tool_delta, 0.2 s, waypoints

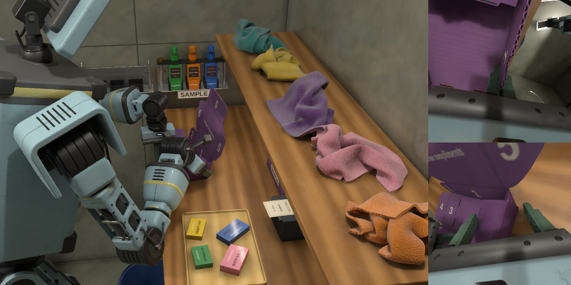R -44 881 1351, 29 69 66, 67 35 -66, 87. L -183 922 1454, 1 100 0, -96 1 -27, 3. Base. Camera 937, 0 51 86, 100 -1 0

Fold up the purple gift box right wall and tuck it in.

R511508503529512479506 L502502509500500500497 B500500500
